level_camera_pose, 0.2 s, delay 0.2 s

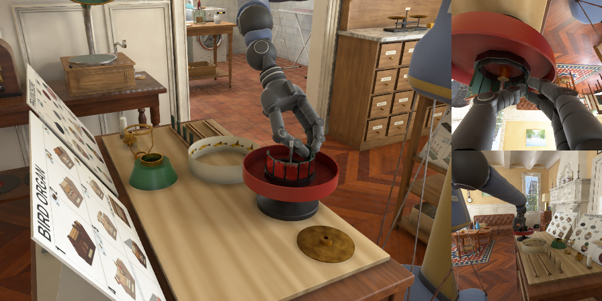R 182 354 778, 36 67 -65, 89 -3 46, 0, tips 0 -10 176, 15 10 178, -15 9 177. Camera 493, 0 42 91, 100 0 0
R545589445536567435589497546000t500500500i500500500m500500500

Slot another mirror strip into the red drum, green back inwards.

R546590443528573437593496537000t500528484i500476488m500478489
